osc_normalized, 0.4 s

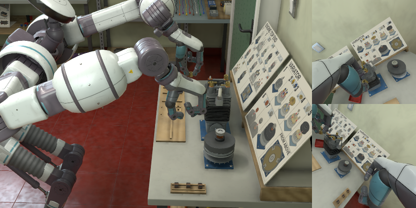R 718 -525 287, 0 0 -100, 94 34 0, 9, tips 24 37 133, 26 79 135, 9 54 93. L 739 -171 279, 5 -1 -100, -100 -4 -5, 2, tips 22 -42 152, 24 -72 154, 9 -55 79. Base. Camera 686 -1513 896, -5 87 -49, 100 5 -1

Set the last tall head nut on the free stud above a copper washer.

[0.000, 0.000, 0.000, 0.000, 0.000, 0.000, 0.85, 0.000, 0.000, 0.000, 0.000, 0.000, 0.000, 0.000, 0.000, 0.000, 0.223, 0.172, 0.131, 0.001, 0.000, 0.442, 1.00, 0.000, 0.000, 0.000, 0.000, 0.000, 0.000, 0.000, 0.000, 0.000, 0.000, 0.000, 0.000]
